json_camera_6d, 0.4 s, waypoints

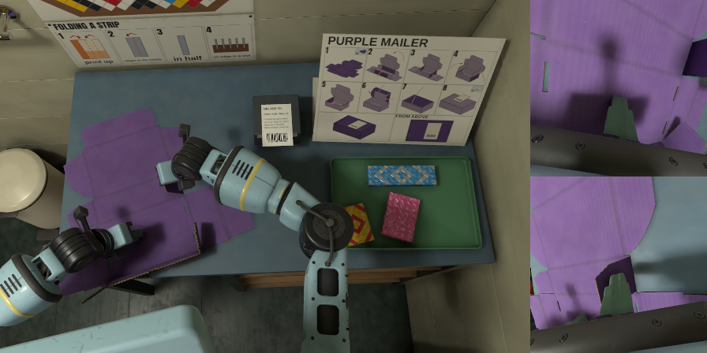R -228 3 1129, -39 19 90, 88 -22 43, 0. L -318 144 1122, 35 -3 94, 85 -41 -33, 0. Base. Camera 1945, -1 -30 -95
{"right": {"position": [-0.228, 0.003, 1.129], "rotation": [-0.281, -0.956, 0.081, 0.877, -0.222, 0.426], "gripper": 0.000}, "left": {"position": [-0.318, 0.144, 1.122], "rotation": [-0.397, -0.910, 0.116, 0.849, -0.413, -0.331], "gripper": 0.000}, "base": [0.000, 0.000, 0.000]}

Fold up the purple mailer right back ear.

{"right": {"position": [-0.252, 0.018, 1.149], "rotation": [-0.311, -0.950, 0.035, 0.926, -0.294, 0.237], "gripper": 0.000}, "left": {"position": [-0.318, 0.151, 1.137], "rotation": [-0.395, -0.909, 0.131, 0.853, -0.416, -0.314], "gripper": 0.000}, "base": [0.000, 0.000, 0.000]}
